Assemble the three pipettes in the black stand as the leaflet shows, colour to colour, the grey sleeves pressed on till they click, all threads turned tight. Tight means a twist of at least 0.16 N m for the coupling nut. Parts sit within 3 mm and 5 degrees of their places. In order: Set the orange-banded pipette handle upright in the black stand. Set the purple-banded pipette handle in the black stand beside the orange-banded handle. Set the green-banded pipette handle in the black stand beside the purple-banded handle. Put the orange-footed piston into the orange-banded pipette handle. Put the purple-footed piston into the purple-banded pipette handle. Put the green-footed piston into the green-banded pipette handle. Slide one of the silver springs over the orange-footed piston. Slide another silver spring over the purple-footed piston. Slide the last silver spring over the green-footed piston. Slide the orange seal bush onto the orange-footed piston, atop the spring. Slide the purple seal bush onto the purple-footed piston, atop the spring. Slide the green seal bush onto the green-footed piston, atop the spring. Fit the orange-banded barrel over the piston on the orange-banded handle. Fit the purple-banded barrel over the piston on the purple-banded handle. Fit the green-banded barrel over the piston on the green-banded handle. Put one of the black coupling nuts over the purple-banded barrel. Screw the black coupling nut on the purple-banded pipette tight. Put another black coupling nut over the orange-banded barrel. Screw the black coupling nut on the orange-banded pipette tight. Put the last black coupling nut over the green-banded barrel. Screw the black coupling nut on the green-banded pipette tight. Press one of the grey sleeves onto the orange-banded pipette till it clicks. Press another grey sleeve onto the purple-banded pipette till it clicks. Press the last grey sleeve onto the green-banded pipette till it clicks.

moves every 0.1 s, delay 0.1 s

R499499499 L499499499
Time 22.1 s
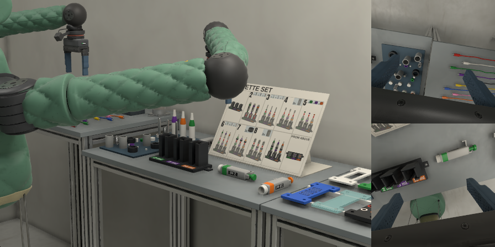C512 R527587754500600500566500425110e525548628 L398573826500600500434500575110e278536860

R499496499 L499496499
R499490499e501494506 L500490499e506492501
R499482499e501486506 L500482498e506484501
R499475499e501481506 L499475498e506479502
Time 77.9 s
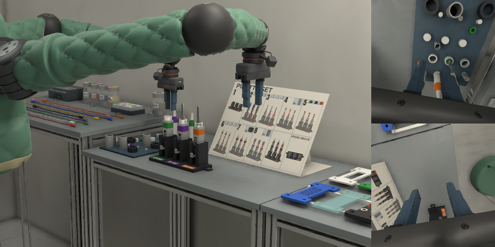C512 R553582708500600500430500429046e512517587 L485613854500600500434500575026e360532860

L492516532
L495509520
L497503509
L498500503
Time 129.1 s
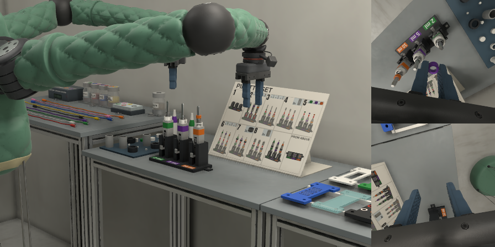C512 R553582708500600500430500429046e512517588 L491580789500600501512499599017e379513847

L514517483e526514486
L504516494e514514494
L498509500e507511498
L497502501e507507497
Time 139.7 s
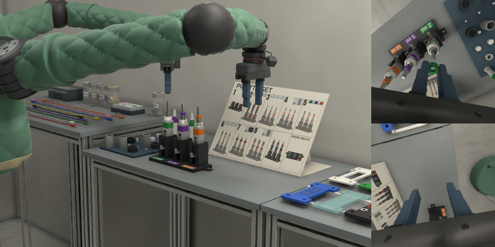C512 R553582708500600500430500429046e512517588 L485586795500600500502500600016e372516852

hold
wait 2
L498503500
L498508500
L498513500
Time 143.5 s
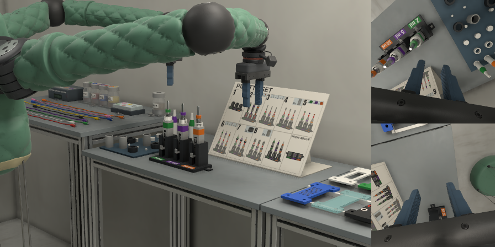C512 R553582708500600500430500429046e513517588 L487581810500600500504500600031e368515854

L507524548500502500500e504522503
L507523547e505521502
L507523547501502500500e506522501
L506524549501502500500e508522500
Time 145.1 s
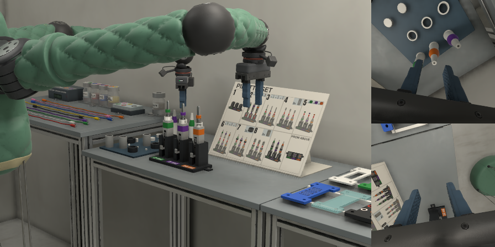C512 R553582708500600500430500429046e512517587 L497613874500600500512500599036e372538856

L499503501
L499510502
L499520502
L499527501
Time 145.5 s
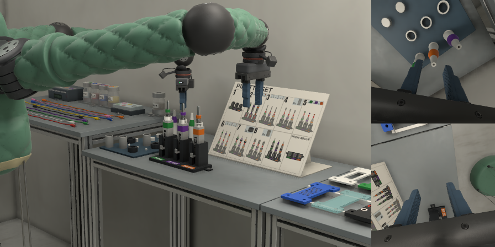C512 R553582708500600500430500429046e512517587 L498616874500600500512500599036e372539856

L498533500e515523493
L498533500e515520493
Re504499509 L498531500
L499527500
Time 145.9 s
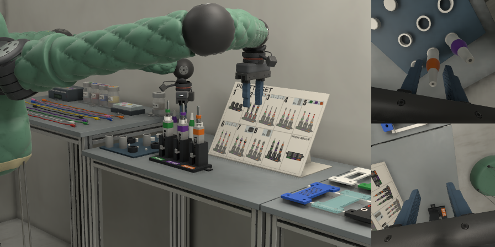C512 R553583708500600500430500429046e512517587 L498631874500600500512500599036e374545855

L499518500
L497515499
L498505500
L499500500
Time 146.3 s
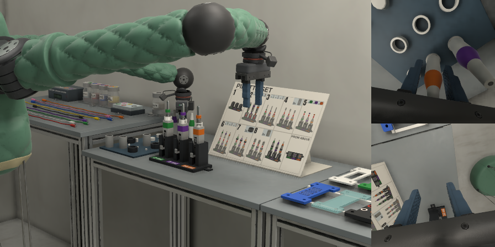C512 R553582708500600500430500429046e512517587 L497639874500600500512500599036e375550854

L499498500500501500464
hold
hold
hold
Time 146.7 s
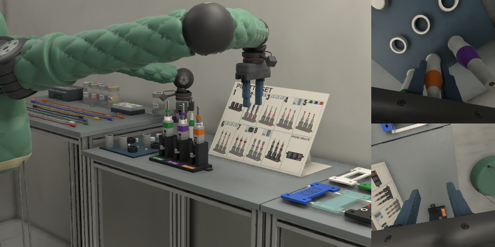C512 R553582708500600500430500429046e512517587 L498639874500600500512500599023e375550854

L498497500
L498492500
L498483500
L499468500
L499455499
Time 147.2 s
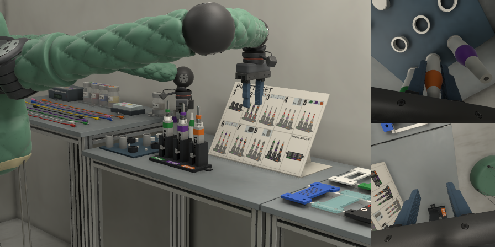C512 R553582709500600500430500429046e512517587 L497634875500600500512500599023e374547855

L499448498
L498445497e507479496
L499445489e507477495
L501449478e508479494
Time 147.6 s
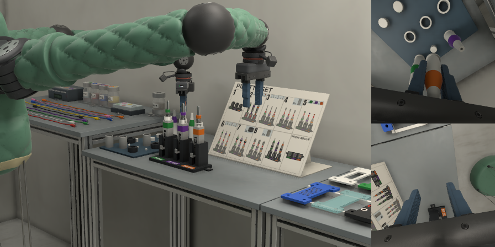C512 R553582708500600500430500429046e512517587 L498616874500600500512500599023e372540856

L503460465e513483492
L505470455
L506478449
L505483448
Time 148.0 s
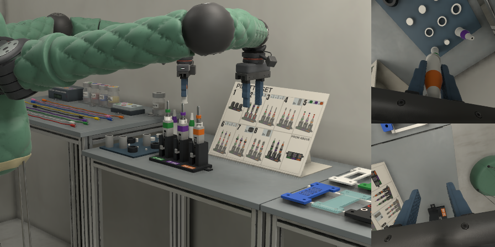C512 R553582708500600500430500429046e512517587 L500599860500600500512500599023e372530855

L504487446e519494489
L505487446e522493487
L506485445e523494486
L505486445e522496486
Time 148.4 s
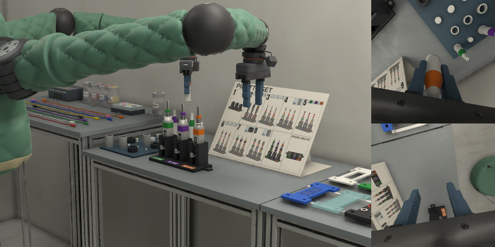C512 R553582709500600500430500429046e512517587 L503593838500600500512500599023e376525852

L505486445e523496485
L505486445e526496483
L505486446e526496482
L505486447e526496481
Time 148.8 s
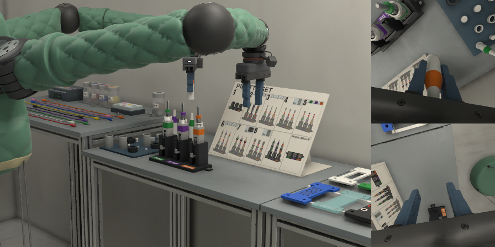C512 R553582708500600500430500429046e512517587 L506587815500600500512500599023e383520847

L505486446e528496479
L505486445e528496478
L505486446e529495476
L506486446
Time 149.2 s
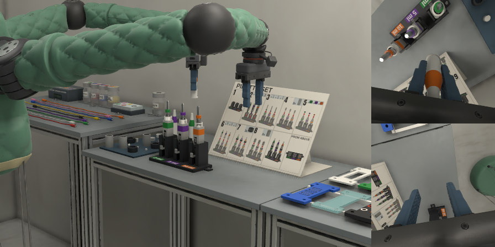C512 R553582708500600500430500429046e512517588 L509582792500600500512500599023e391516840

L505492451
L504499456
L501506473
L499510488
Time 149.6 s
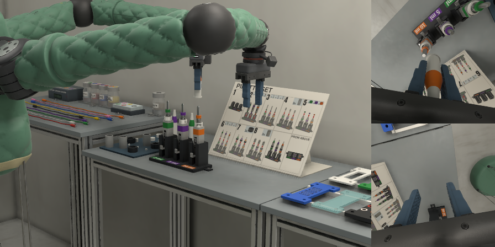C512 R553582708500600500430500429046e512517588 L512580771500600500512500599023e400514832

L498508499
hold
hold
hold
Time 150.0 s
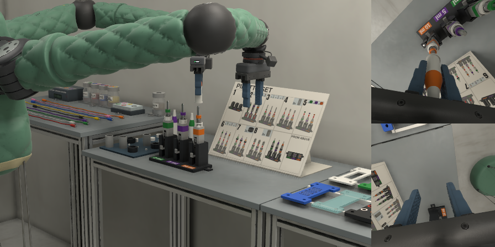C512 R553582709500600500430500429046e513517588 L512583768500600500512500599023e402516831

L499498499
hold
L499501500e507503494
L499507500
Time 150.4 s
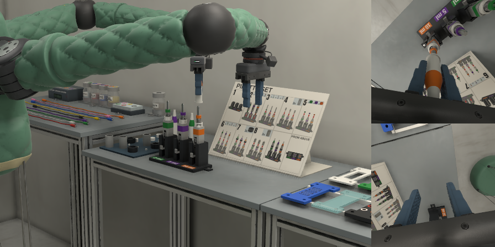C512 R553582708500600500430500429046e512517588 L512583768500600500513500599023e402516831

L499513500
L498518500
L498520500
L498520500
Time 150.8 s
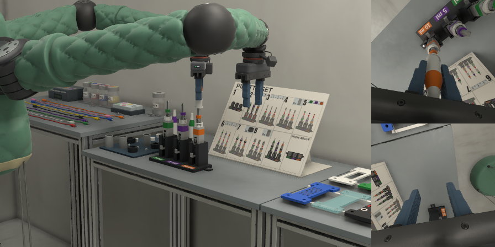C512 R553582708500600500430500429046e512517588 L513590768500600500513500599023e403519831

L499518500
L498516500e509513495
L498514500e508510495
L498511500
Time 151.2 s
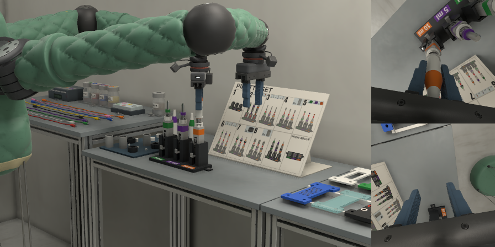C512 R553582708500600500430500429046e512517588 L513597768500600500512500599023e404522831

L498513500
hold
hold
hold
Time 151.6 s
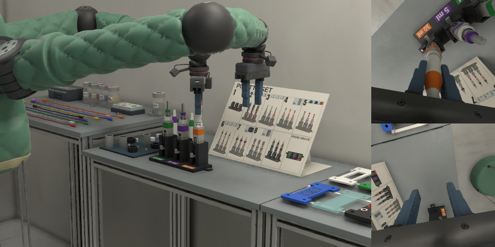C512 R553583708500600500430500429046e513517588 L513601768500600500513500599023e404524832

hold
hold
hold
hold
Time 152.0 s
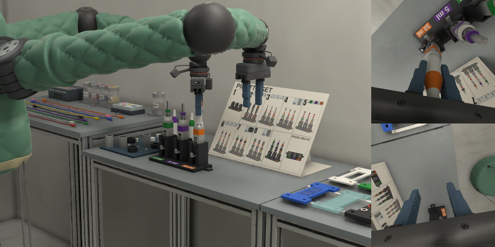C512 R553582708500600500430500429046e513517588 L513601768500600500512500599023e404524832

hold
L499499500501500500513
hold
hold
hold
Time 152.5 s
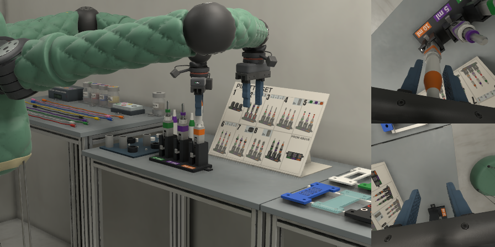C512 R553582708500600500430500429046e513517588 L513601768500600500512500599036e404524831

L498498500
L498493500
L498484500
L498468500
L498455500e502484494
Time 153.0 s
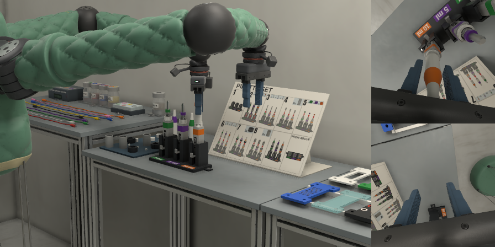C512 R553582709500600500430500429046e512517588 L513597768500600501512499599036e404521831

L497448503e500479494
L497445508e498479495
L495451519e493485501
L493460532e488490507
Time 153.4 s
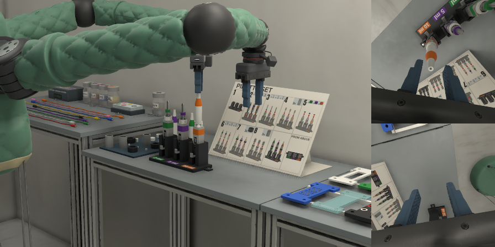C512 R553582708500600500430500429046e512517588 L512578769500600501512499599036e401512831

L490477545e484498513
L488496551e483509517
L487510553e484515518
L488517550e486516516
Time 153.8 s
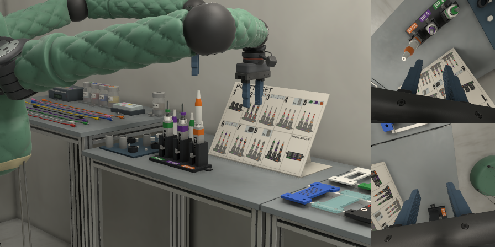C512 R553582709500600500430500429046e513517588 L508569789500600500513500599036e389510840

L489520549e487519515
L489521549e488520514
L489522549e489520513
L489522549e489520512
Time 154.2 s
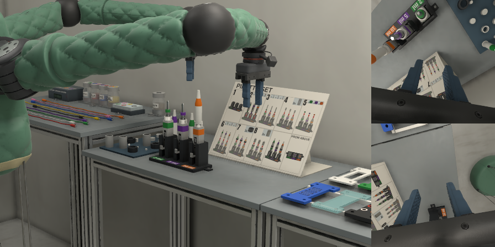C512 R553582708500600500430500429046e512517587 L504578810500600500512500599036e381516848

L489521549e489520511
L489522548e492520509
L489522548e493520508
L488522549e494519507
